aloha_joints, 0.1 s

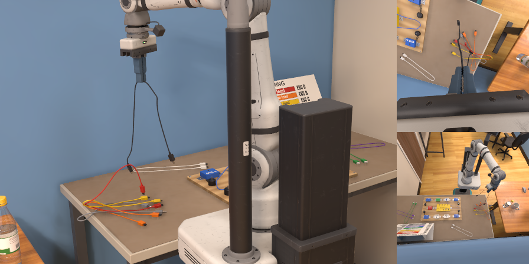R joints -24 1 94 -1 84 -4, 444 170 1261, 1 -1 -100, -47 88 -2, 3. Torso joints 514. Base. Camera -1044 737 1576, 85 -43 -29, -46 -89 -3
[-0.425, 0.022, 1.647, -0.016, 1.466, -0.068, 0.02, 0.514, 0.000, 0.000, 0.000]

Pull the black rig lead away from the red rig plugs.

[-0.425, 0.022, 1.646, -0.016, 1.466, -0.068, 0.04, 0.514, 0.000, 0.000, 0.000]
